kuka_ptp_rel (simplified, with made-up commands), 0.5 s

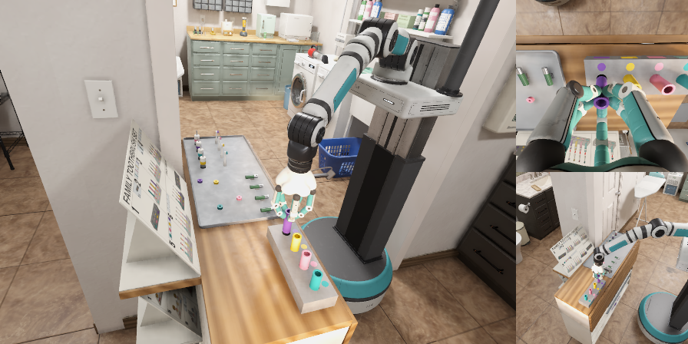R joints -32 72 49 0 58 1, 666 380 116, 0 0 -100, 86 51 0, 18, tips 0 -15 146, 14 -5 146, 9 14 147, -11 15 146, -17 -6 146. Torso joints 870. Base. Camera 1023 910 632, -36 -77 -53, -93 37 9

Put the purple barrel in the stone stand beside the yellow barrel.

PTP_REL {A1 -0.02, A2 1.09, A3 -0.56, A4 0.00, A5 -0.53, A6 0.02}
GRIP(3.3)
SET_thumb({thumb_x -1.0, thumb_y 0.0, thumb_z 0.0})
SET_index({index_x 1.0, index_y 0.1, index_z 0.9})
SET_middle({middle_x 1.5, middle_y -0.6, middle_z 0.0})
SET_little({little_x -0.1, little_y 1.1, little_z -1.0})
